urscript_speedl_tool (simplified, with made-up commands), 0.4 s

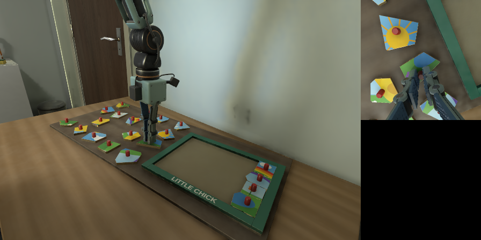R -85 296 532, 0 100 0, 67 0 -74, 10. Base. Camera 1061, 2 41 91, 100 -4 0

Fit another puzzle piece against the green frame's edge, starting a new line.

speedl(in_tool([-0.004, 0.079, -0.085, 0.01, 0.01, 0.11]), a=5)
rq_move(255)
set_base([0.000, 0.000, 0.000])
